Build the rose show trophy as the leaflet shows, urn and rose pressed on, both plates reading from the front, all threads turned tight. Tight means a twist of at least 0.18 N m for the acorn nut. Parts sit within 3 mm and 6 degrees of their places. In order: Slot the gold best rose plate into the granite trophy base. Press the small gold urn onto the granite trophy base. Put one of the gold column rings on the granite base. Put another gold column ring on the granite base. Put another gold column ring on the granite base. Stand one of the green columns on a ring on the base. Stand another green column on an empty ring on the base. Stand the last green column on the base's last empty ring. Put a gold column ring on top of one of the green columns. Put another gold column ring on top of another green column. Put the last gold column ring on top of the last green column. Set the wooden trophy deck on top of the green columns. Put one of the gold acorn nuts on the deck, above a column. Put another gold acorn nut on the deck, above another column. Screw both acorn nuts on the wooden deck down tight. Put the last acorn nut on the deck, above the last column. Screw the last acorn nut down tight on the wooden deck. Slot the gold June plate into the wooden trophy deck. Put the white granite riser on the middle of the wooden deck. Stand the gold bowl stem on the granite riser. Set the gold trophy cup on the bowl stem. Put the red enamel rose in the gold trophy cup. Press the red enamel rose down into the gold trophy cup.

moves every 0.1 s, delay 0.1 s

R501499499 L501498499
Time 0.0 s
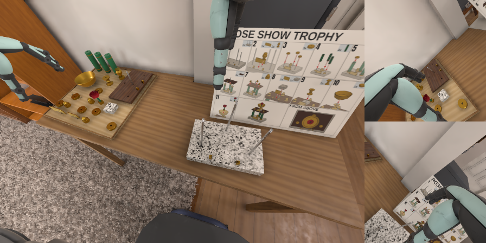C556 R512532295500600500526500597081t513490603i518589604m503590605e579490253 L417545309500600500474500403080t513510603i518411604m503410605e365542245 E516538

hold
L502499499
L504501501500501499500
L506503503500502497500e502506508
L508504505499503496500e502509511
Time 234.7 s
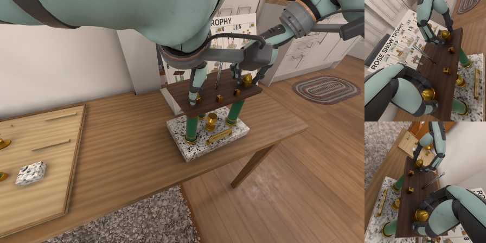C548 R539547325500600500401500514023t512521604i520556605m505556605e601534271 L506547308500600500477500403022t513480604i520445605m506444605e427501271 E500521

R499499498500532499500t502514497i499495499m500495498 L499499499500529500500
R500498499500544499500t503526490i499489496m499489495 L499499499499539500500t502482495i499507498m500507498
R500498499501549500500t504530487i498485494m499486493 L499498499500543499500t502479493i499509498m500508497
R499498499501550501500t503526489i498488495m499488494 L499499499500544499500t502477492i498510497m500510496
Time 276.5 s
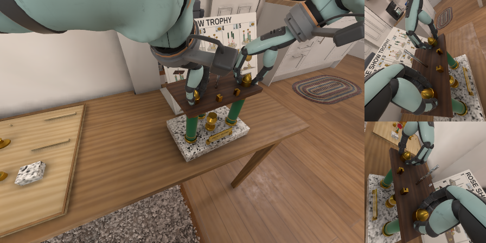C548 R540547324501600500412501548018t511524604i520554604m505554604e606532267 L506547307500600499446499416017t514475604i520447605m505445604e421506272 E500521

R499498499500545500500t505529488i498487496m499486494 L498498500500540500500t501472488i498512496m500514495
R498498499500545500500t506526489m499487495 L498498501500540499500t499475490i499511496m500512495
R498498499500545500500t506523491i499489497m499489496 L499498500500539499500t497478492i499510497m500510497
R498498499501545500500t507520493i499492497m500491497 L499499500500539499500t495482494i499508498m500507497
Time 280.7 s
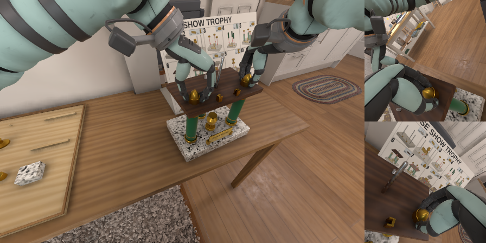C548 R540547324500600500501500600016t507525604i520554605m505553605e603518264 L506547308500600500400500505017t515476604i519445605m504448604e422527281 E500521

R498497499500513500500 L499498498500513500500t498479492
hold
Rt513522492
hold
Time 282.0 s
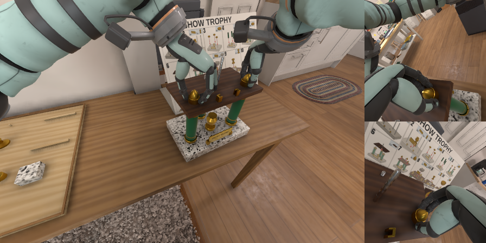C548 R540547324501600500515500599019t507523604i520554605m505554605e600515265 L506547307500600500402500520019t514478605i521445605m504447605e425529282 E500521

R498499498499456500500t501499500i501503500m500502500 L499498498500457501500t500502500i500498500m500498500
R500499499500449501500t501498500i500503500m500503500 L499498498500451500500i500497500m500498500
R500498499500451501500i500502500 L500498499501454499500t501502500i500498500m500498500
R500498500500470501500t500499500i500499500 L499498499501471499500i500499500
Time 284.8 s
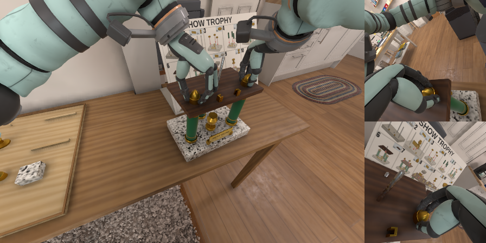C548 R539547324500600500514500599014t506525603i522550604m504553605e601516265 L506547308500600500406500534015t520474604i520446605m505447605e428530283 E500521

Rt511523492i497490496m500488495 Lt496478491i499511496m500509496
R501498499t504508498i499496499m500496498 L500498498500499500500t497492498i500504499m500503499
R502498499499499500500t500499500i501500500m500501500 L500498498500498500500t500501500i500499500m500499500
R501498499499496500500t500499500i500501500 L500498498500496500500t500501500
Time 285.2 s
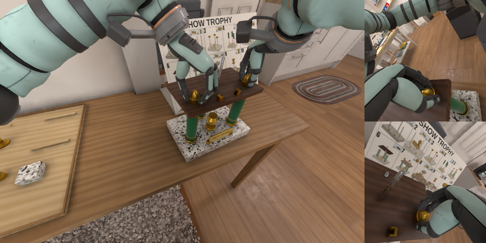C548 R539547324500600500513500599016t506524603i522551605m504554605e601516265 L506547307500600500405500532016t520475604i520446605m505447605e428530283 E500521

R501498499500492500500t500499500i500502500m500502500 L500498498500491500500t500502500i499498500m500498500
R501498498500482500500t500499500i499502500m500502500 L500499498500478501500t500502500i500498500m500498500
R500498498500472500500t501496500i500505500m500504500 L500499499500466501500t500502500i500497500m500497500e481487492
R500498499500467500500t504496500i499505500m501503500 L500498499500462500500i500499500
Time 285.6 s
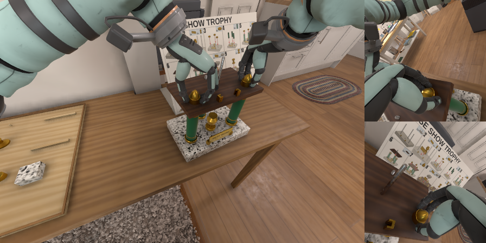C548 R540547324501600500493501600021t506522604i523554605m504556605e604519264 L506547307499600500400499507021t520478604i520443605m505444605e424528282 E500521

R500498499500469500500t505498501i498505500 L499497498500464499500
R500499499500482501500i498502500 L499498499500478499500
R499499499500494501500t503501500 Lt498501500
Rt502501500 L499499499500499500500t495501500i500499500m500499500
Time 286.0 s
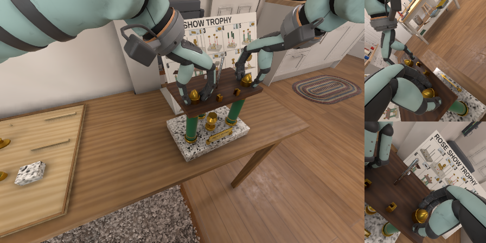C548 R540547324500600500458500591028t511519604i521559605m505559605e608525263 L506547307500600500406500466023t520479604i520443605m505443605e417521278 E500521

Lt494501500
hold
Rt501502500i499498500m500498500 Lt496498500i500502500m501502500
Rt500504500i499496500m500496500 Lt498496500i500504500m501504500
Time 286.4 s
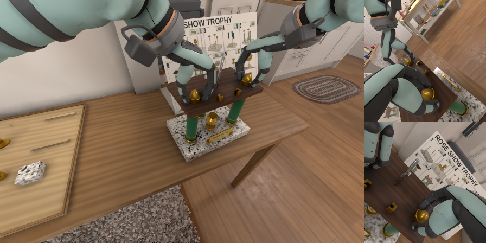C548 R539547324500600500458500591027t512520604i520559605m505559605e608525263 L506547307500600500406500466025t515480604i520442605m505442605e417521277 E500521

Rt500504500i500496500m500496500 L499498499
Rt500499500i500496500m500496500 L499498499501501500500t499501500i500504500m500504500
Ri500496500m500495500 Lt500496499i500502500m500502499
R499499499500501500500t500501500i500499500m501500500 Lt501483495i499507498m499508497
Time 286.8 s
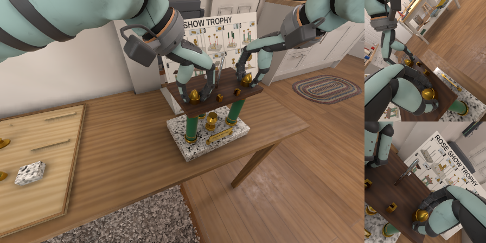C548 R539547324500600500458500591022t513521604i520555605m505555605e608525263 L506547307500600500406500466021t513479604i520445605m506445605e417521277 E500521

Rt501513497i499495499m500495498 L499498499500501500500t503471488i498513495m499513494
R499498498500502500500t502526492i498490497m499490495 L499498499500504500500t503469486i498515494m499514493
R500498498500505500500t504533486i498485494m499485492 L500498499500508500500t503469486i498516494m500514493
R500498499500510500500t503531486 L500498499500516500500
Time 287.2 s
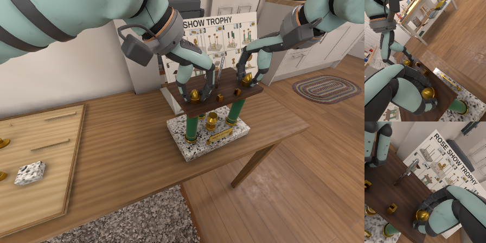C548 R539547324500600500461500592017t513524604i520553605m505554605e608524263 L506547307500600500404500471017t513475604i521446605m505446604e417521278 E500521

R500498500500515500500t504531486i498484494m499483492 L500498499500524500500t502473489i497514495m500513495
R500498499501518499500 L501498498500528500500t501471486i496516494m499514493
R500497499501518499500i497486495 L501498497500529500500m500514494
R501497499500517500500i497487495 L501498497500527500500t496471487
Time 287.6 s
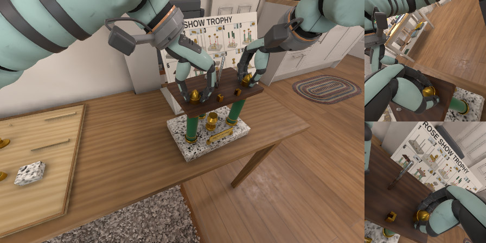C548 R539547324500600500483500598016t509524604i521551604m505554605e606522263 L506547308500600501400500506015t519474604i520445605m503448604e421526280 E500521

R501498499500515500500 L501498497500524500500
R500498499501509500500t509532485 L500498496500515500500
Lt492472487i497518493m500511494
hold
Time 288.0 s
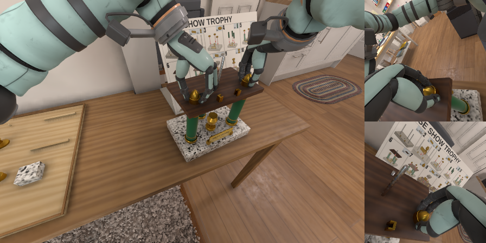C548 R539547324500600500499500600015t507524604i521550605m504554605e604518264 L506547308501600501406500533014t521474604i520445605m504449604e427529282 E500521

Rt512531486 L500498496t490472487m501511494
Rt509524491i497491496m500487494 Lt497479492i498513496m501509496
R501497499t503509498i499497499m500495498 Lt497492498i500505499m501503499
Rt500499500i500501500m500501500 L500497496t500501500i500499500m500499500
Rt500499500i500501500 Lt500501500i500499500m500498500
R500495499t500499500i500501500m500502500 L500495497t500501500i500498500m500497500
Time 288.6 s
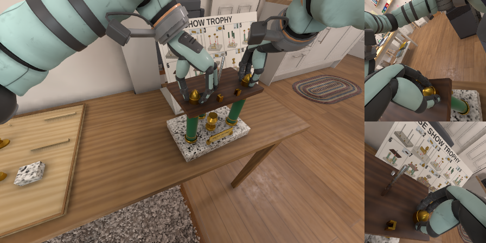C548 R539547324500600500500500600017t507523604i522551605m504554605e604518264 L506546308500600501406500533016t521475604i520444605m503449605e427529282 E500521

R500485499t500498500i500502500m500503500 L500485498t500501500i500497500m500498500
R499474496t501495500i500506500m500506500 L498475499t498506500i500494500m500494500
R495472483501500500500t503494500i499508500m501506500 L489474502500495500500t495506500i500496500m501494500
R491475468503500500500t504496500i498506500m501503500 L478480505500490500500t494505500i500498500m502495500
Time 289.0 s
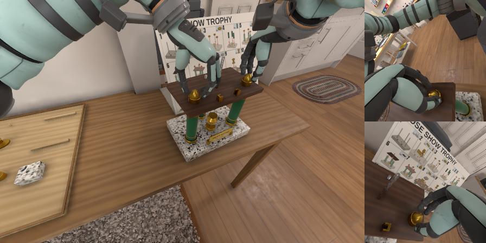C548 R539541323500600500500500600023t507520604i522555605m504558605e602516264 L506541307500600500406500534022t521478604i520441605m503444605e429525282 E500521

R487481457504500499500t504499500 L469496507500486500500t495502500
R486487453504500500500i499501500 L464511508500483500500t496501500
R487491459503500500500 L463518509500482500500m501499500e462510489
R491493469502500500500 L464519509500482500500
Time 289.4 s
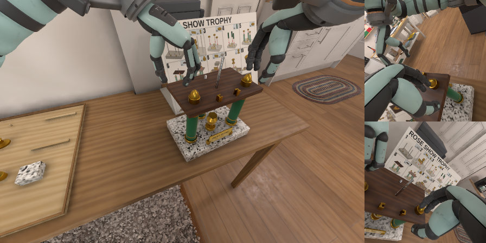C548 R535533307500600506500494600031t512517604i520561605m505561605e604509258 L494539311500600500401500513031t514482604i520439605m505439605e417525279 E500521

R495496482 L463519509500483500500
L463520509500483500500
L465522509499483500500
L467524508500484501500
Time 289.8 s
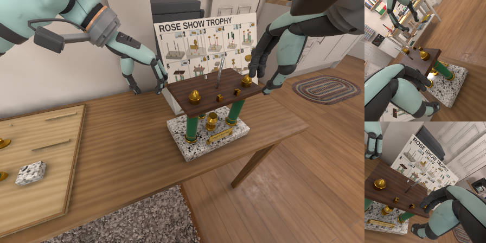C548 R532532299500600509500491600031t512517604i520561605m505561605e604506256 L478549316501600501401501486031t513483604i520439605m506439605e400530272 E500521

L478526505500489501500
R500498498 L490524502500495500500
L497514500
L499504499
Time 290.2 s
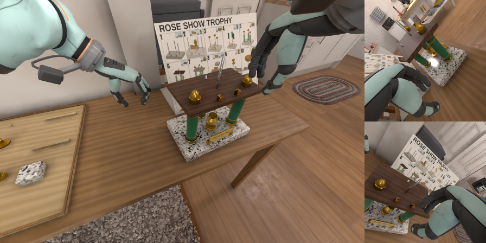C548 R532532299500600508500492600031t512517604i520561605m505561605e604506256 L468560319500600500405500469031t513483604i520439605m506439605e392535266 E500521

hold
hold
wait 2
R501499499
hold
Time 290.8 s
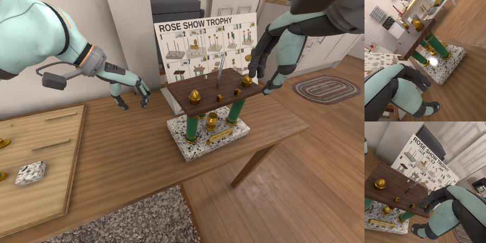C548 R532532299500600508500492600031t512517604i520561605m505561605e604506256 L467562319500600500405500469031t513483604i520439605m506439605e392535266 E500521

hold
hold
B499502501
B497510506
B493520513
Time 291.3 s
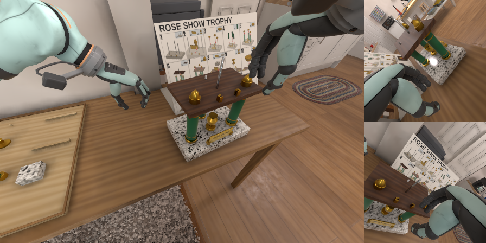C548 R532532299500600508500492600031t512517604i520561605m505561605e604506256 L467562318500600500405500469031t513483604i520439605m506439605e391535266 E500521

B490530519
B487539524
B483546529
B481552533
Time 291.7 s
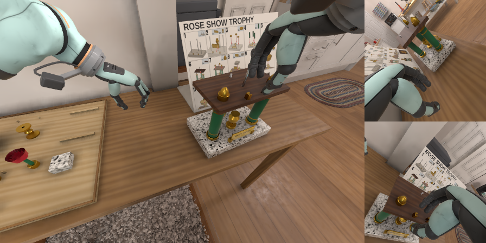C548 R532532299500600508500492600031t512517604i520561605m505561605e603506256 L467562318500600500405500469031t513483604i520439605m506439605e390535265 E500521

B479557536
B478560538
B478561539
L500498499 B478560539
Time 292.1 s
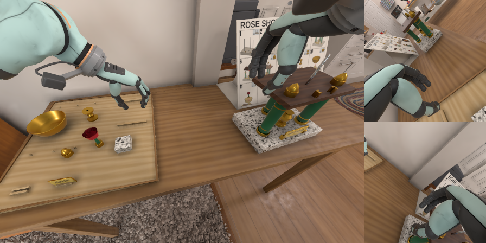C548 R533532299500600508500492600031t512517604i520561605m505561605e604506255 L467562318500600500405500469031t513483604i520439605m506439605e391535266 E500521

B479557536
B481552533
B484546530
B486539525
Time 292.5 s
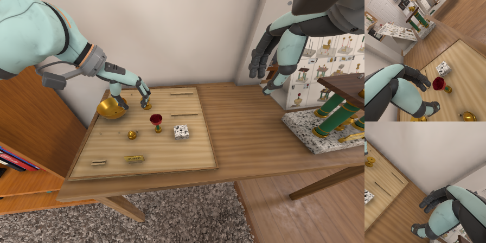C548 R533532299500600508500492600031t512517604i520561605m505561605e605506256 L468562319501600500405501469031t513483604i520439605m506439605e393535266 E500521

B489530519
B493520513
B497509506
hold
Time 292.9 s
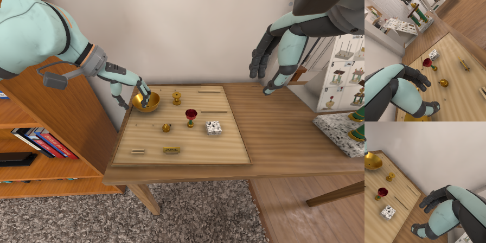C548 R533532299500600508500492600031t512517604i520561605m505561605e606506256 L468562319501600500405501469031t513483604i520439605m506439605e393535267 E500521

hold
hold
hold
hold
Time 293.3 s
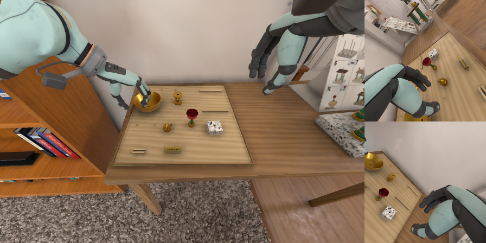C548 R532532299500600508500492600031t512517604i520561605m505561605e604506256 L467562319500600500405500469031t513483604i520439605m506439605e391535266 E500521

hold
hold
Rt501503500i500497500m500496500 L507503500500494500500t499505500i500496500m500495500
Rt501505500i500496500 L513507501500488500500t499506500i500494500m500494500
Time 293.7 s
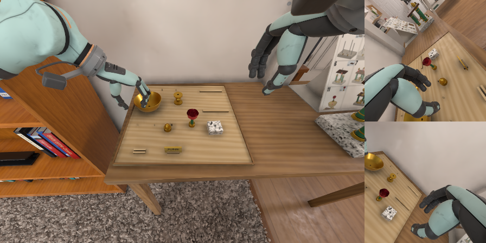C548 R533532299500600508500492600031t512517604i520561605m505561605e604506256 L467562319500600500405500469031t513483604i520439605m506439605e392535266 E500521

Rt501501500i500501500m500499500 L516509501500485500500
Rt501509499i499497500m500496499 L517510501500484500500
Rt500501500i500498500m500499500 L517510501501484500500
Rt500505499i499497500m500497499 L517510501501484500500
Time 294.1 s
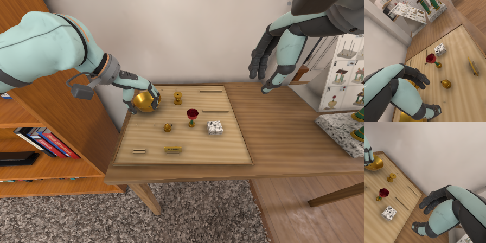C548 R533532299500600508500492600025t513521604i520559605m505558605e604506256 L474566320500600500414500449042t512488604i520433605m506433605e394535268 E500521

Rt501514496i499492498m500492497 L517510501500484500500
Rt500498500i500500501m501500500 L518510501500484500500
Rt499495501m500503501 L517510501501484500500
Ri501504501 L516510502501485500500
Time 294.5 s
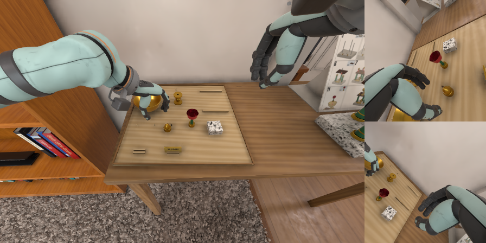C548 R533532299500600508500492600009t514531602i519553604m505552603e604506256 L482572321500600500429499430043t512488604i520433605m506433605e399534272 E500521

Rm500502501 L513512501500488499500
L508515499500492500500
Rt500499501 L503510499500496500500
hold
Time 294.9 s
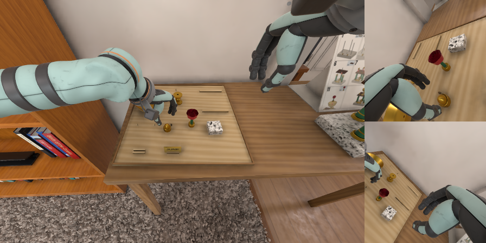C548 R533532299500600508500492600022t512522604i520557605m505557605e604506256 L487578321500600500443500418043t512488604i520433605m506433605e404535275 E500521

hold
hold
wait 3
L499498499
hold
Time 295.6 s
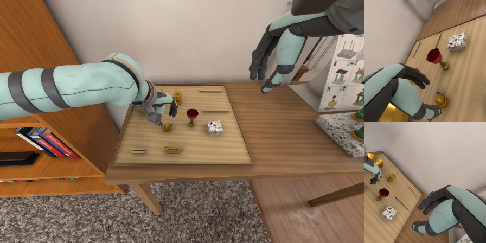C548 R533532299500600508500492600023t512522605i520557605m505557605e604506256 L487579322500600500444500417043t512488604i520433605m506433605e404535275 E500521

hold
hold
L500508499t500494500i500505500m500505500
L500518499
L500521499i500505500
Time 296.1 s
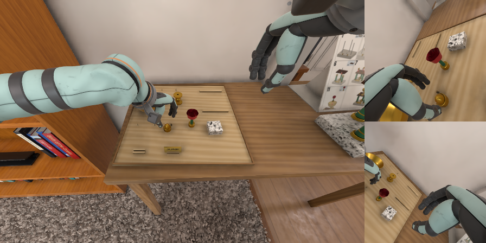C548 R533532299500600508500492600023t512522605i520557605m505557605e604506256 L487581322500600500444500417041t512488604i520434605m506434605e404536275 E500521

L500520499t500496500i500505500m500505500
L500512499t500497500i500505500
Lt500497500i500505500m500504500
Lt500497500i500505500m500504500
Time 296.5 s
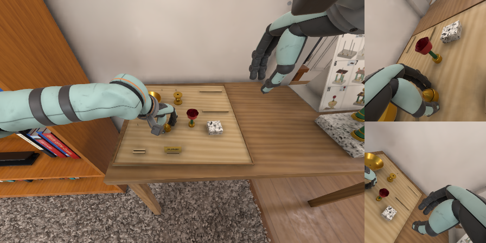C548 R533532299500600508500492600023t512522605i520557605m505557605e604506256 L487589322500600500444500417029t512482604i520440605m505440605e404541276 E500521

R498500499 Lt500497500i500505500m500504500
R491508499501500500500 Lt500496500i500505500m500504500
R482518499 Lt500496500i500505500m500504500
R473528499502500500500 Lt500501500i500501500m500504500
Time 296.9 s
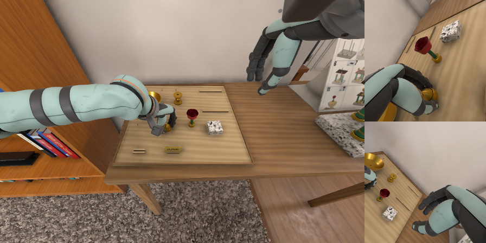C548 R531534299500600509500491600022t512522605i520557605m505557605e603506257 L487589322500600500444500417021t512479604i520446606m505444605e404541276 E500521

R467534499503500500500 L499496499t501497499i499502499m500501499
R465537499503500500500 L498486499t501491498i499504498m500502499
R465538499 L495475501t501485496i499507498m500504498
R465538499502500501500 L484466504
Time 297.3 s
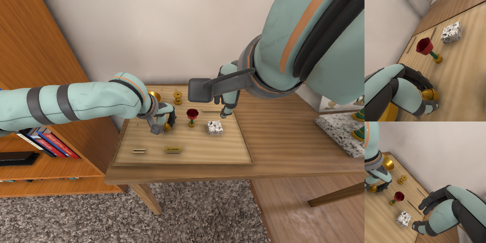C548 R517549299501599512500488599022t512522605i520557605m506557605e592507266 L487587322500600500444500417020t513479604i520447605m505446605e404540276 E500521

R465538499503500501500 L472462508t501487497i499507498m500506498
R465537499503499500500 L466462510500499500500
R466537500503499500500 L466464510
R475533500502500501500 L473469508
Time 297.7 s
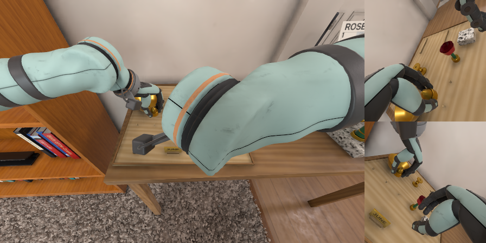C548 R502566299501599515500485599022t512522605i520557605m506557605e575512277 L476572325500600500444500417018t512477604i520448605m506446605e398533270 E500521

R486525499e482522511 L480476506500499501500
R495513499501500501500 L490486503
R500503499
hold
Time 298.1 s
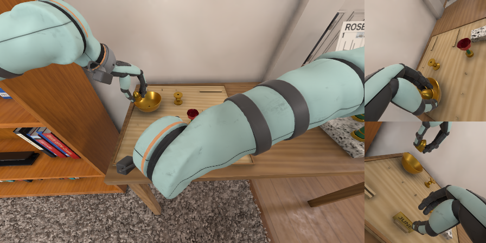C548 R494578300500599517500483599022t512522605i520557605m506557605e565519281 L467562328500600500445500416018t512477604i520448605m506446605e394529266 E500521

hold
hold
hold
L502498498
hold
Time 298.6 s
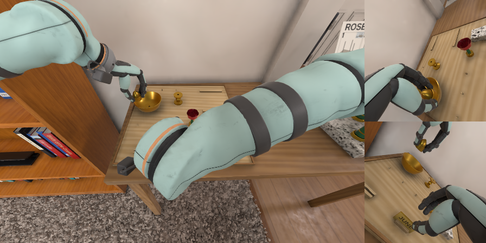C548 R494578300500598517500483598022t512522605i520557605m506557605e565519281 L467562328500600500445500416018t512477604i520448605m506446605e394529267 E500521

hold
hold
R501506498t500506500i500495500m500495500
R501513498
R500515499t500506500i500494500m500495500
